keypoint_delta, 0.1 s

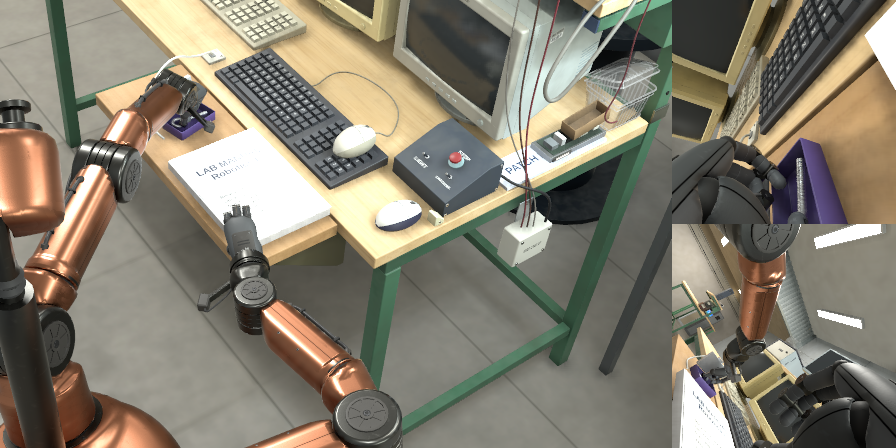R -78 1271 1236, -5 66 75, -24 -74 63, 24, tips 12 21 105, 18 58 105, 3 58 105, -10 58 102. L -202 1381 1675, -18 96 23, -36 15 -92, 14, tips 14 -20 90, 14 -58 91, 5 -37 62, -8 -34 55. Camera 1399, 5 71 70, 100 -8 0

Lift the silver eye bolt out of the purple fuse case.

R500500500501503497499497503t500500500i500500500m500499500 L502506506497500492495499502t500500500i500500500m500500500r500500501
